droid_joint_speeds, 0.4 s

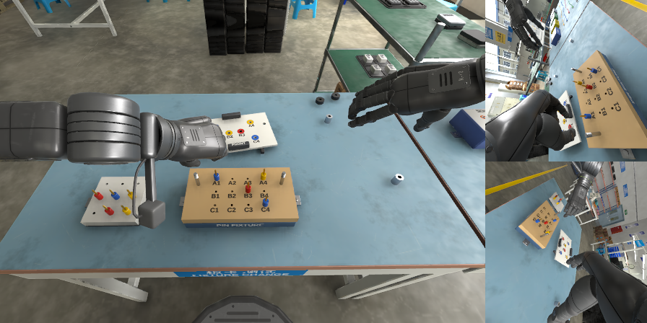R joints 96 77 -66 118 107 -67 -47, 448 -271 1003, 41 -7 -91, 16 99 0, 96, tips 15 -12 123, 21 106 124, 4 106 125, -13 107 122, -28 104 102. L joints 107 48 -92 135 62 -60 19, 420 75 930, 41 14 -90, -35 94 -1, 11, tips 15 -28 124, 15 -66 125, 7 -43 69, -10 -41 61, -22 -40 55. Torso joints 202. Base. Head 0 44. Camera 141 -2 1280, 62 0 -79, 0 -100 0

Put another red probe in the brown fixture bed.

[0.00, 0.00, 0.00, 0.00, 0.00, 0.00, 0.00, 0.00, 0.000, 0.000, 0.000, 0.000, 0.000, 0.000, 0.000, 0.000, 0.000, 0.000, 0.000, 0.000, 0.000, 0.000, 0.000, -0.03, 0.71, 0.02, 0.00, 0.94, 0.43, -1.56, 0.88, 0.000, 0.000, 0.000, 0.000, 0.000, 0.000, 0.000, 0.001, 0.002, 0.000, -0.001, 0.002, 0.000, 0.003, 0.013, 0.000, 0.000, 0.000, 0.000, 0.00, 0.00]
